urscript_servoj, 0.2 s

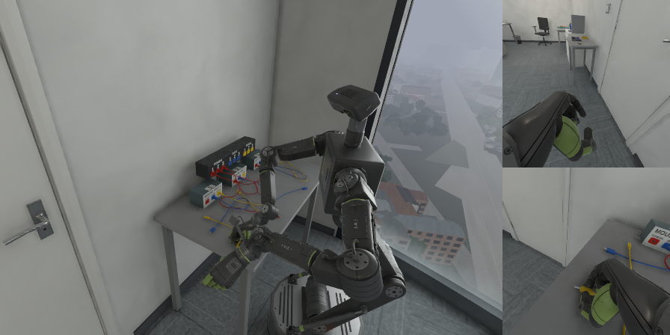R joints 73 0 -120 91 -157 68 -35, 436 121 748, 10 39 -91, 97 -25 0, 0, tips 18 35 105, 19 56 107, 6 44 72, -10 41 64, -21 39 58. L joints 46 84 -67 122 20 -63 144, 477 427 911, 60 -22 -77, -34 -94 0, 12, tips 17 -28 106, 18 -66 108, 7 -44 74, -10 -41 66, -21 -39 60. Torso joints 408. Base. Camera 288 983 1609, 11 -88 -46, -99 -15 5
servoj([1.2799, -0.0082, -2.0953, 1.5915, -2.7461, 1.1892, -0.6152]) # right
rq_move(255) # right
set_thumb([0.018, 0.035, 0.105]) # right
set_index([0.019, 0.056, 0.107]) # right
set_middle([0.006, 0.044, 0.072]) # right
set_ring([-0.010, 0.041, 0.064]) # right
set_little([-0.021, 0.039, 0.058]) # right
servoj([0.7954, 1.4735, -1.1675, 2.1265, 0.3453, -1.1081, 2.5147]) # left
rq_move(224) # left
set_thumb([0.017, -0.028, 0.106]) # left
set_index([0.018, -0.066, 0.108]) # left
set_middle([0.007, -0.044, 0.074]) # left
set_ring([-0.010, -0.041, 0.066]) # left
set_little([-0.021, -0.039, 0.060]) # left
set_torso([0.408])
set_base([0.000, 0.000, 0.0000])

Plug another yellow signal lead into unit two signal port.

servoj([1.3221, 0.0454, -2.0668, 1.6896, -2.7455, 1.2293, -0.5840]) # right
set_thumb([0.018, 0.039, 0.104]) # right
set_index([0.019, 0.052, 0.106]) # right
set_middle([0.006, 0.044, 0.069]) # right
set_ring([-0.010, 0.041, 0.061]) # right
set_little([-0.020, 0.039, 0.055]) # right
servoj([0.7955, 1.4744, -1.1673, 2.1284, 0.3459, -1.1089, 2.5154]) # left
set_ring([-0.010, -0.040, 0.065]) # left
set_base([0.000, 0.000, 0.0003])
